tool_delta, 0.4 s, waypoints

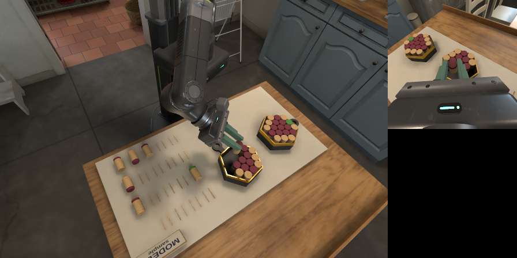R 151 511 300, 78 57 -24, -29 0 -96, 22. Base. Camera 632, 4 83 56, 100 -4 0

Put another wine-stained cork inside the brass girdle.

R474500526500508500478 B500500500
